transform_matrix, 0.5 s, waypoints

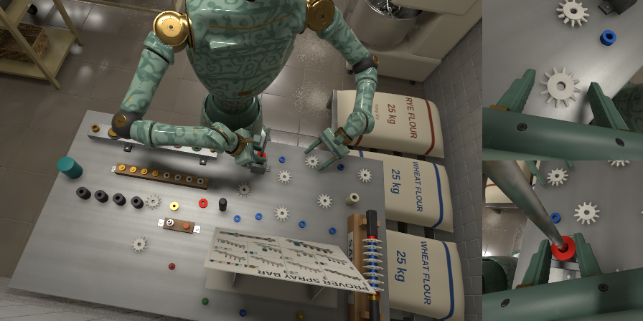R 461 -34 110, 9 70 -71, 99 -13 0, 31. L 491 178 20, 18 -69 -70, -97 -25 -1, 70. Base. Camera 850 -275 1029, -38 17 -91, 27 96 6
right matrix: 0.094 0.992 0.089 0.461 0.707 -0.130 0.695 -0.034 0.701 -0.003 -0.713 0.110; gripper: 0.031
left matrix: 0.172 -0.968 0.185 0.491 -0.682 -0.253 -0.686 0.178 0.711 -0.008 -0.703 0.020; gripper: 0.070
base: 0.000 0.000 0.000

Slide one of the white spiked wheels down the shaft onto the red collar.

right matrix: 0.095 0.991 0.090 0.462 0.708 -0.131 0.694 -0.036 0.700 -0.002 -0.715 0.107; gripper: 0.000
left matrix: 0.172 -0.968 0.185 0.491 -0.682 -0.253 -0.686 0.177 0.711 -0.008 -0.703 0.020
